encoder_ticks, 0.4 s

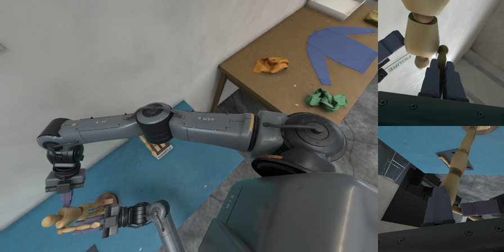R joints 77 -14 -76 32 -64 26 -11, 533 245 261, -22 76 -61, -63 -59 -51, 0. L joints -14 -1 -26 100 66 35 0, 437 276 254, 66 58 47, -65 76 -1, 12. Torso joints 358. Base. Camera 193 -49 809, 22 -34 -91, -83 -55 0
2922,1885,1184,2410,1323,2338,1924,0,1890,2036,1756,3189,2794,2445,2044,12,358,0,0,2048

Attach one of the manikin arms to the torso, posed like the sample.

2922,1884,1183,2409,1323,2339,1924,0,1888,2040,1754,3192,2791,2443,2043,27,358,0,0,2048
